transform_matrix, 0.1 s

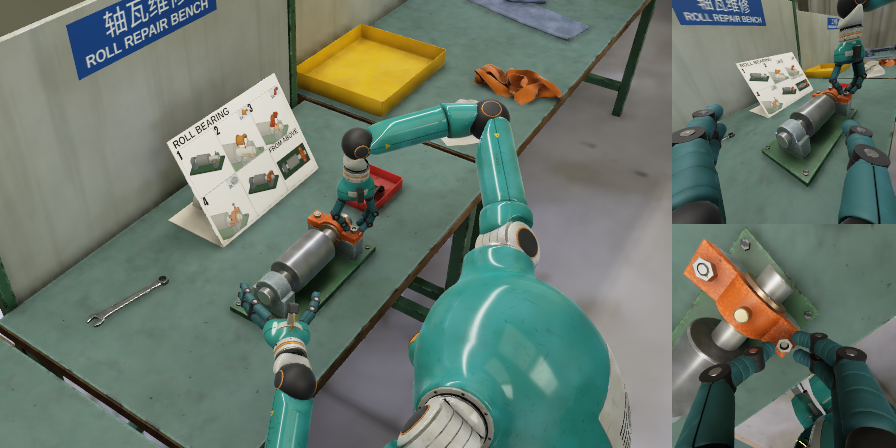R 418 -377 114, 0 0 -100, -82 -57 0, 18, tips 0 -18 145, 12 17 146, -12 18 146. L 458 -25 194, 50 -87 -7, -85 -47 -23, 126, tips 0 75 145, 12 -74 147, -12 -74 147. Base. Camera 20 917 1258, 25 -72 -65, -94 -34 2
right matrix: 0.568 -0.823 0.002 0.418 -0.823 -0.568 -0.001 -0.377 0.002 -0.001 -1.000 0.114; gripper: 0.018; thumb: 0.000 -0.018 0.145; index: 0.012 0.017 0.146; middle: -0.012 0.018 0.146
left matrix: -0.169 -0.851 0.496 0.458 -0.175 -0.470 -0.865 -0.025 0.970 -0.233 -0.070 0.194; gripper: 0.126; thumb: 0.000 0.075 0.145; index: 0.012 -0.074 0.147; middle: -0.012 -0.074 0.147
base: 0.000 0.000 0.000

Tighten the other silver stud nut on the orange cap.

right matrix: 0.903 -0.430 0.008 0.418 -0.430 -0.903 -0.008 -0.377 0.010 0.004 -1.000 0.114
left matrix: -0.169 -0.851 0.496 0.458 -0.175 -0.470 -0.865 -0.025 0.970 -0.233 -0.070 0.195
